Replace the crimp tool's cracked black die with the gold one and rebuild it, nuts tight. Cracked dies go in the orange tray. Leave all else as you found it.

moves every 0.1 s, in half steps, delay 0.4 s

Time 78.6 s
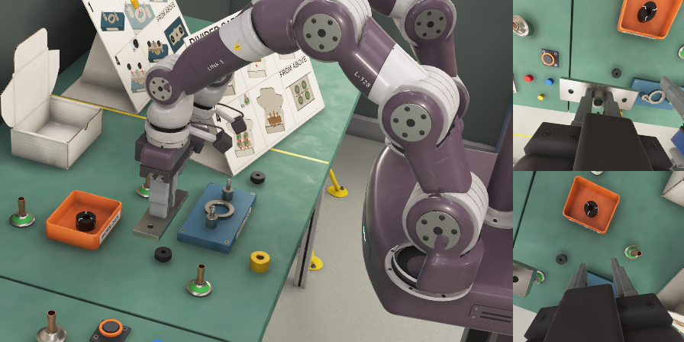C531 R489705578470595495466495594057e554599588 L487695539500600500525500597024e540599518

R601502443505490479500
R599510445503490478500
R592526448503492478500
R574548458502492482500
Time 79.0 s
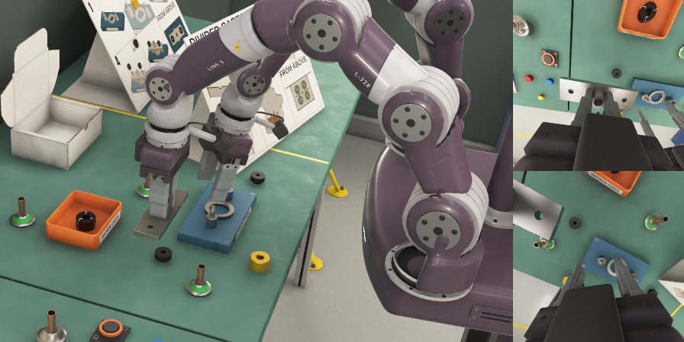C531 R511706568484599498459496591056e562595582 L487695539500600500525500597024e540599519

R546576475500496489500
R521580488
R509550497
hold
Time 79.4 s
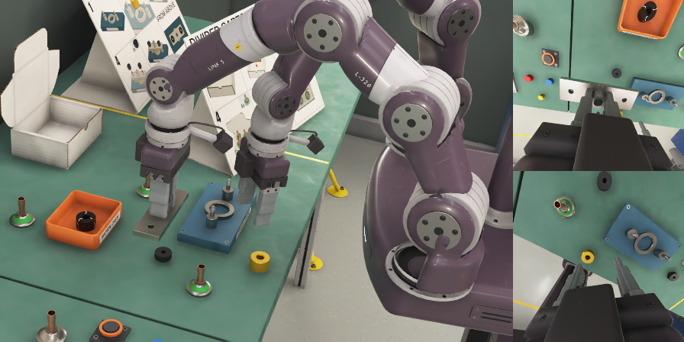C531 R529711558498600500453499588056e564596575 L487695539500600500525500597024e540599519

hold
hold
R499516492500498500500
R497532486500496500500
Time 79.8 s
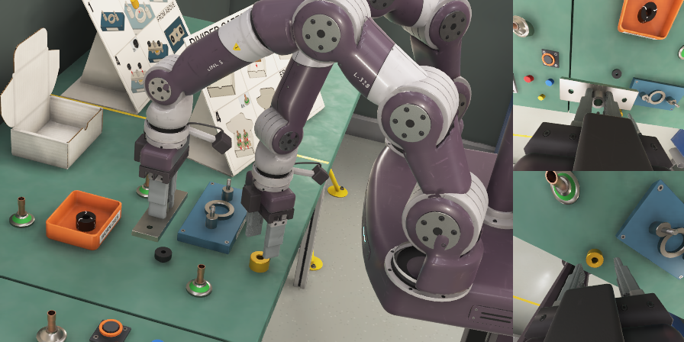C531 R531722556500600500453500588056e558602571 L487695539500600501525500597024e540599519

R498534488
R500528494
R501518497
R502508499
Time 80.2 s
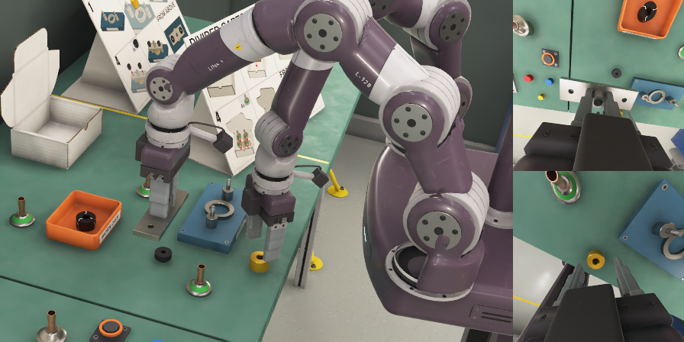C531 R531726555500600500452500588056e556605569 L487695539500600500525500597024e540599519

R503502501
hold
hold
R502498499500500500460
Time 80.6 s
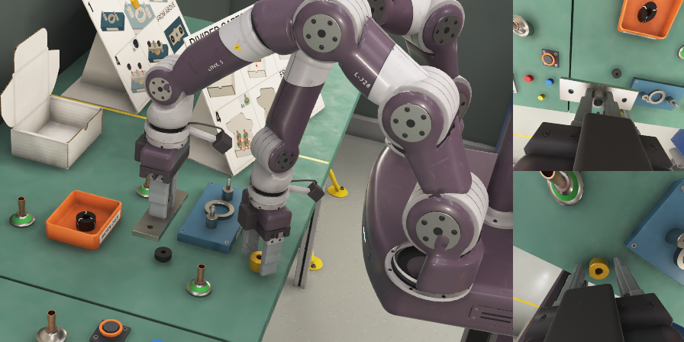C531 R531730554500600500451500587056e554608568 L487695539500600501525500597024e540599519

R502498499500500500460
R503498501500500500460
R503500501500500500490
R503492501500500500490
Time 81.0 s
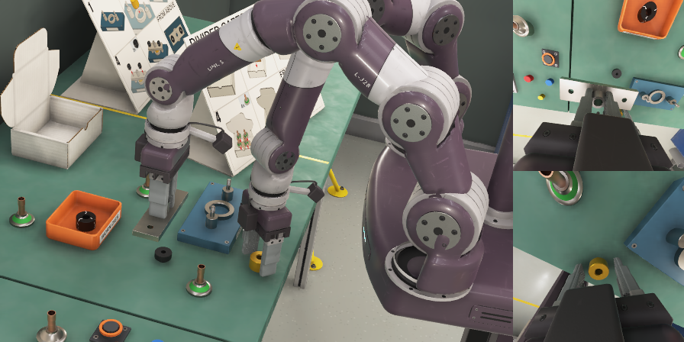C531 R531730554500600500451500587042e554609568 L487695539500600500525500597024e540599519

R502454499500508500490
R499412503501518502500
R492396518501524502500
R481408536500526500500
R463440562499528498500
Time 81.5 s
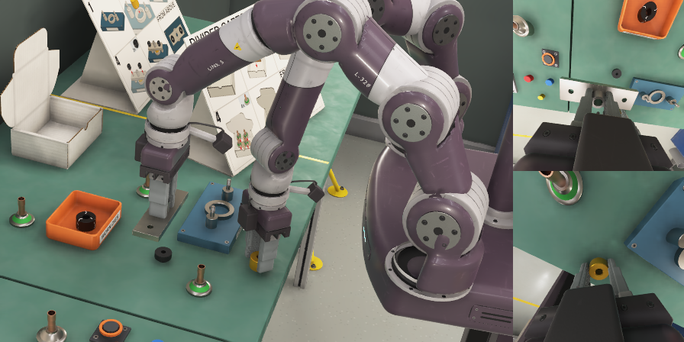C531 R531729554501600500452500588036e556606569 L487695539500600501525500597024e540599519

R449472582502528499500
R444490592502526499500
R445498594503524501500
R449506588503522501500
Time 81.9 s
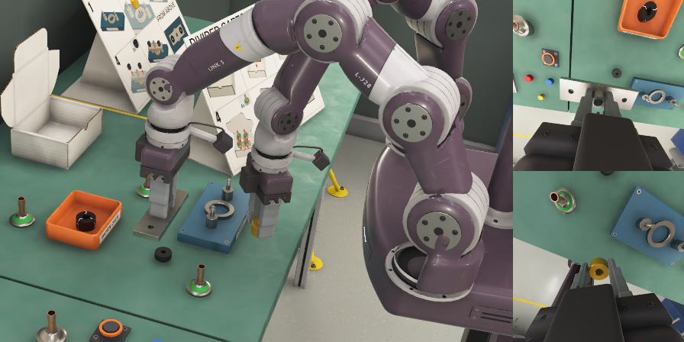C531 R528710559499600499467501595036e563595578 L487695539500600501525500597024e540599519

R454520578503520501500
R471542551
R488558521501504502500
R499542504
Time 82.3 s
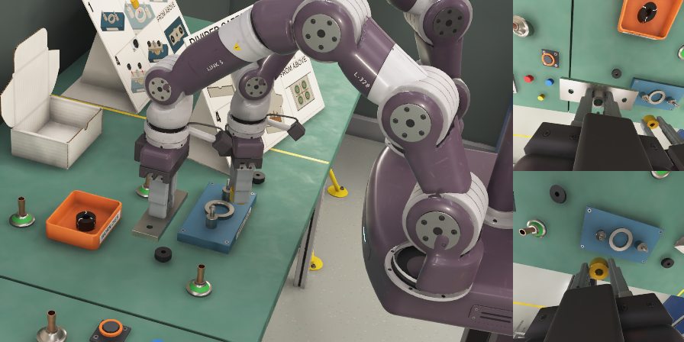C531 R516708578501600499485501599036e557597587 L487695539500600501525500597024e540599518

hold
hold
hold
R501510497
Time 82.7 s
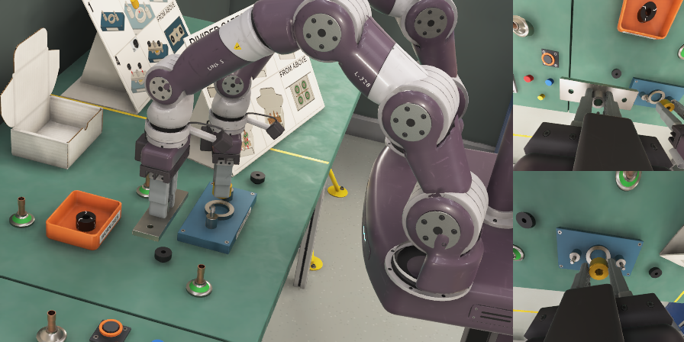C531 R510718587501600499492501600036e549604590 L487695539500600500525500597024e540599518

R501520496
R501522497
R502518499
R502516499
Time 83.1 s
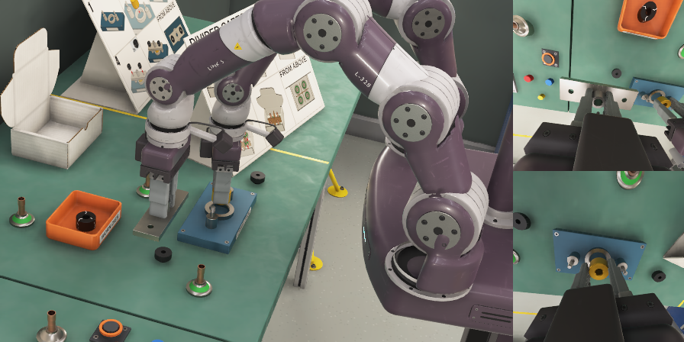C531 R510719587500600500492500600036e549604590 L487695539500600500525500597024e540599519

R502514499
R502508499
hold
L502496499
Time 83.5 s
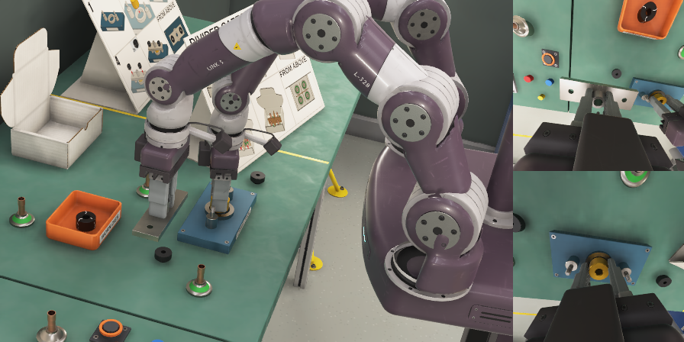C531 R510724587500600500492500600036e546607590 L487695539500600500525500597024e540599518

hold
R502502499500500500511
hold
hold
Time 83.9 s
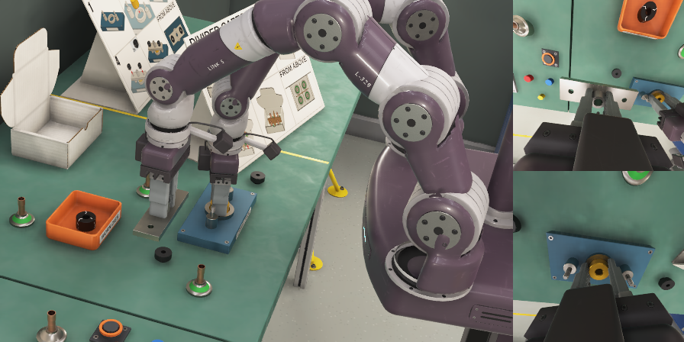C531 R510725587500600500492500600036e546608590 L487695539500600500525500597024e540599519

hold
R502494499501502502500
R502466499501506502500
R503436501500512500500 L506496506
R507422508500516500500 L522500537
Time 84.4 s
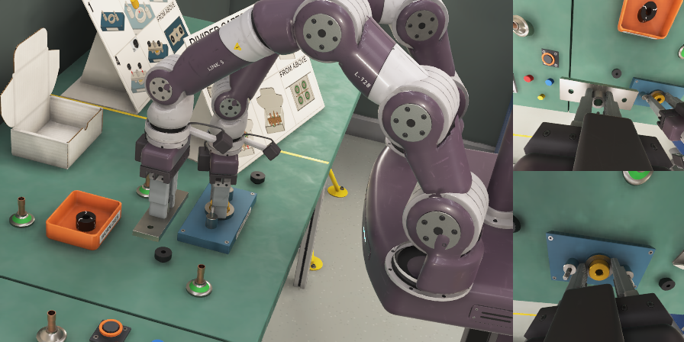C531 R510726587500600500492500600046e545608590 L487695539500600500525500597024e540599518

R513426519500516500500 L538506571
R525452546500518500500 L545508590
R535480574499520498500 L546508592
R542496587499520498500 L544510593
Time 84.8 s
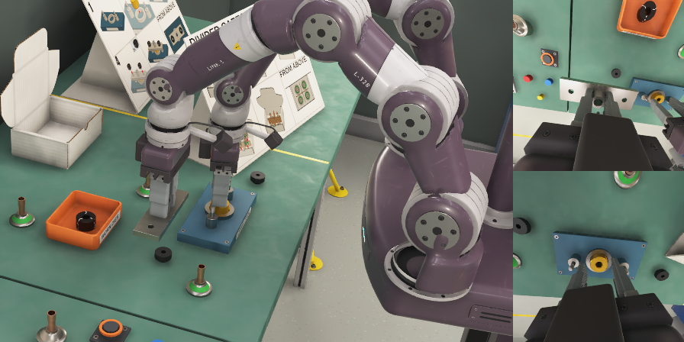C531 R510715587499600500500500600047e552601590 L488696542500600500525500597024e541599520

R544500588502518499500 L546510592
R546500588502518499500 L547510589
R546504586502520499500 L545510590
R542520581502522499500 L544514586
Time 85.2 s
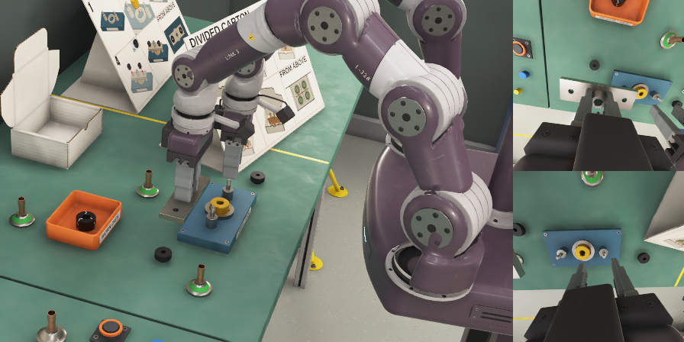C531 R516709600499600499513501599047e558596598 L498699561500600500525500597024e544601530

R538540571502524499500 L538520578
R526564548502522499500 L528538554
R515578524504518499500 L517548530
R507554508504512499500 L508534510
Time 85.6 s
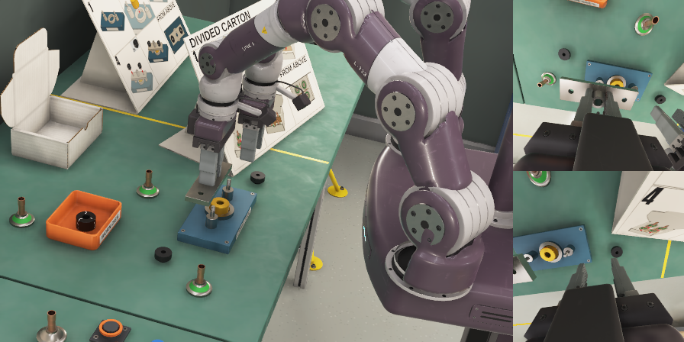C531 R525711618499600499528501596047e562596607 L507702580500600500525500597024e547606541

L502510499500500500500
hold
hold
hold
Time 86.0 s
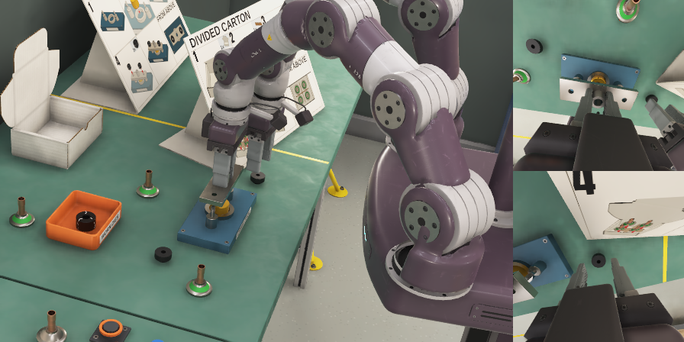C531 R528725626500600500540500592047e556604614 L511711589500600500525500597024e547612547

hold
hold
R501498496
hold
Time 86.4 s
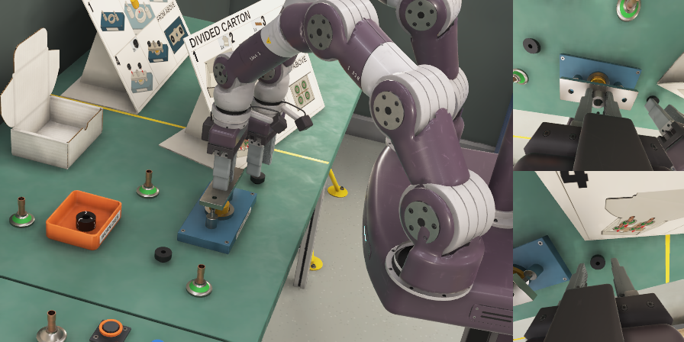C531 R529725626500600500540500591047e556604614 L511711589500600500525500597024e547612547

R501498497
hold
hold
L503502497
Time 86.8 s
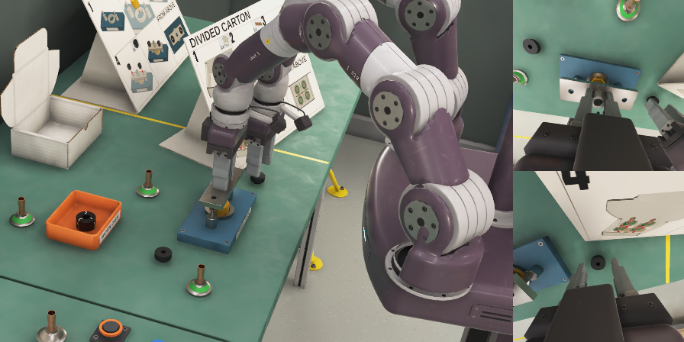C531 R528725626500600500540500591047e555604614 L511711589500600500525500597024e547612547

L505508496
L505512496
L503512497
L502514499
L502518499
L501516497
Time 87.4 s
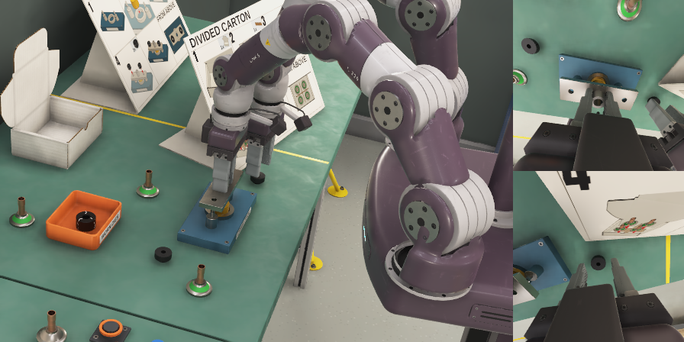C531 R528725626500600500540500591047e555604614 L511713588500600500525500597024e547613548

L503518497
L503520497
hold
hold
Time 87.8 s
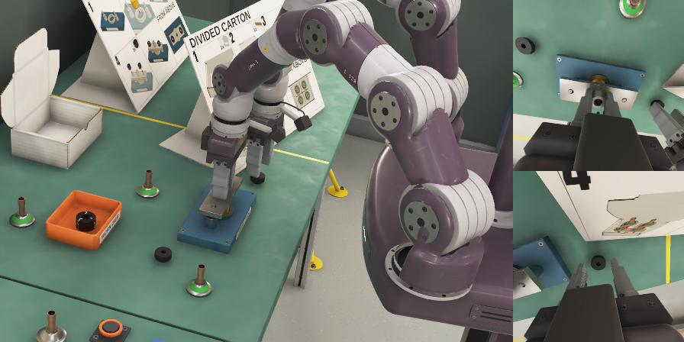C531 R528725626500600500540500591047e555604614 L511716588500600500525500597024e546615549

L503508497
L501498497
hold
L499498498
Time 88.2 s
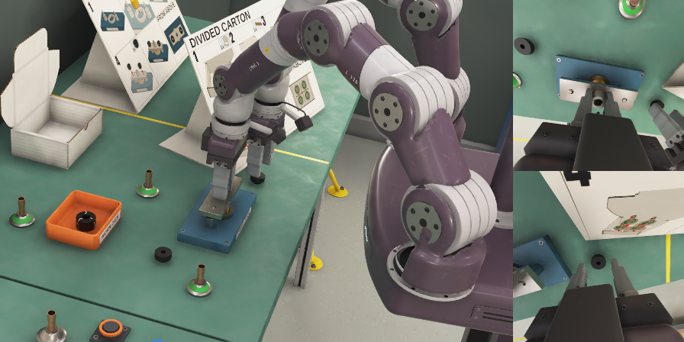C531 R529725625500600500540500591047e555604614 L511716588500600501525500597024e546615549

L501498496
hold
L504498494
L507494495
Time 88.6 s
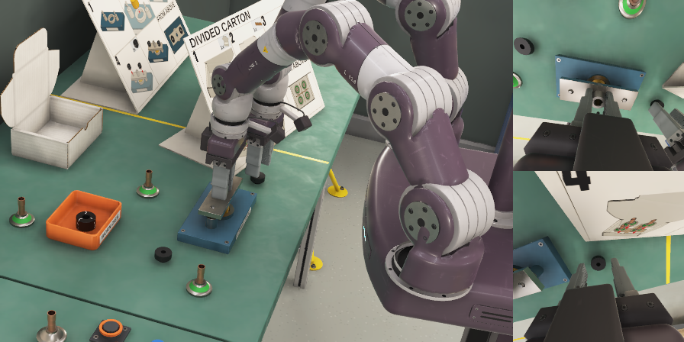C531 R528725626500600500540500591047e555604614 L511716588500600500525500597024e546615548

L508494499
L507494502
L505494502
L503494503
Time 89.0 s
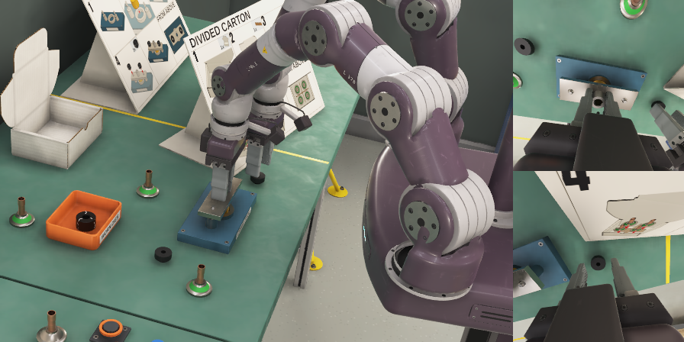C531 R528725626500600500540500591047e555604614 L511717588500600500525500597024e546615548

L501496504
L499496503
L500496500
L502496499
